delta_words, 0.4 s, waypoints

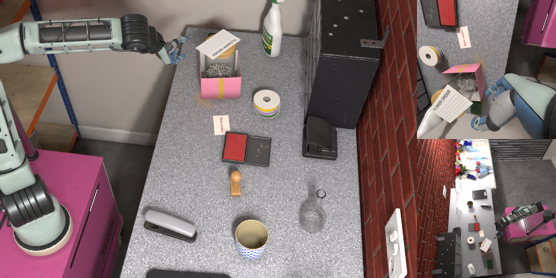R -81 978 1113, 70 22 68, -18 97 -13, 32, tips 13 8 104, 13 70 105, 6 36 63, -8 34 55, -18 33 50. Camera 2094, 0 79 61, 100 1 0

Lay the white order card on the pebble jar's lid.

R left 16 up 29 near 10 tipnear 10 tipleft 7 open 1t500499500i500500500m500500500r500500500l500500499
